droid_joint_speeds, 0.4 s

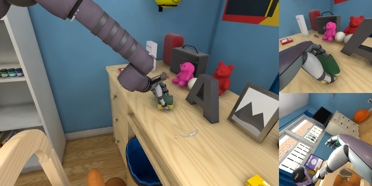R joints -82 83 -54 138 29 -82 137, 541 28 995, 55 82 15, 83 -56 1, 114, tips 15 -24 137, 21 109 141, 4 109 141, -13 110 136, -28 111 118. L joints 31 42 -24 76 88 -26 -25, 515 782 781, 45 33 -83, 37 -92 -16, 71, tips 18 4 140, 21 -82 141, 4 -82 141, -12 -88 136, -28 -77 121. Torso joints 449. Camera 702 208 1146, -43 76 -49, 86 50 2

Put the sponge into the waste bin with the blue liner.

[0.00, 0.00, 0.00, 0.00, 0.00, 0.00, 0.00, 0.00, 0.000, 0.000, 0.000, 0.000, 0.000, 0.000, 0.000, 0.000, 0.000, 0.000, 0.000, 0.000, 0.000, 0.000, 0.000, 0.05, 0.13, 0.13, -0.29, 0.30, -0.09, -0.35, 0.51, 0.000, 0.000, 0.000, 0.000, 0.000, 0.000, 0.000, 0.000, 0.000, 0.000, 0.000, 0.000, 0.000, 0.000, 0.000, 0.000]
